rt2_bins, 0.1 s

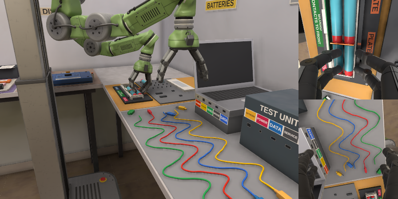R 392 -470 185, 0 0 -100, -98 19 0, 126, tips 18 -74 147, 18 74 147, -18 74 147, -18 -74 147. L 349 -67 34, -24 -1 -97, 97 2 -24, 24, tips 18 20 146, 18 -20 146, -18 -20 146, -18 20 146. Base. Camera 70 -1122 356, 29 90 -33, 95 -31 -1

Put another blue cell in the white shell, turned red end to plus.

0 128 128 128 128 128 128 0 128 128 128 128 128 128 128 128 128 128 128 128 128 128 129 128 128 128 206 128 128 128 128 128 128 128 128 128 128 128 128 128 128 128
